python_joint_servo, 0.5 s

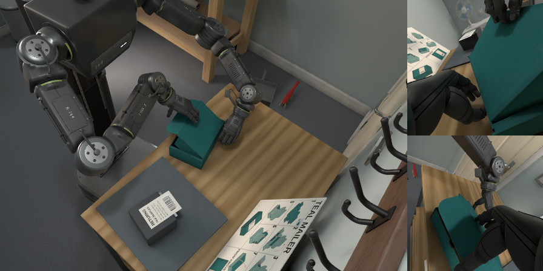R joints 64 26 -90 127 31 -81 68, 379 38 964, -1 -1 -100, 84 54 -1, 81, tips 13 -10 103, 18 88 105, 3 88 105, -11 88 102, -23 87 86. L joints 52 31 -66 65 104 -65 -58, 519 107 861, -25 -13 -96, -21 97 -7, 22, tips 13 -22 104, 18 -56 105, 3 -57 105, -10 -57 102, -23 -59 92. Torso joints 797. Base. Camera 759 -546 1868, -25 51 -83, 85 52 7
right.servo_j([1.109, 0.446, -1.565, 2.218, 0.533, -1.417, 1.193])
right.gripper.move(0.081)
right.move_thumb(0.013, -0.010, 0.103)
right.move_index(0.018, 0.088, 0.105)
right.move_middle(0.003, 0.088, 0.105)
right.move_ring(-0.011, 0.088, 0.102)
right.move_little(-0.023, 0.087, 0.086)
left.servo_j([0.902, 0.537, -1.152, 1.127, 1.813, -1.137, -1.005])
left.gripper.move(0.022)
left.move_thumb(0.013, -0.022, 0.104)
left.move_index(0.018, -0.056, 0.105)
left.move_middle(0.003, -0.057, 0.105)
left.move_ring(-0.010, -0.057, 0.102)
left.move_little(-0.023, -0.059, 0.092)
torso.move(0.797)
base.move(0.000, 0.000, 0.000)

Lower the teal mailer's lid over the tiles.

right.servo_j([1.178, 0.438, -1.630, 2.186, 0.563, -1.359, 1.237])
right.gripper.move(0.071)
right.move_thumb(0.013, 0.002, 0.106)
right.move_index(0.018, 0.083, 0.107)
right.move_middle(0.003, 0.085, 0.106)
right.move_ring(-0.011, 0.082, 0.102)
right.move_little(-0.023, 0.082, 0.089)
left.servo_j([0.902, 0.536, -1.152, 1.124, 1.813, -1.137, -1.006])
left.move_thumb(0.013, -0.022, 0.105)
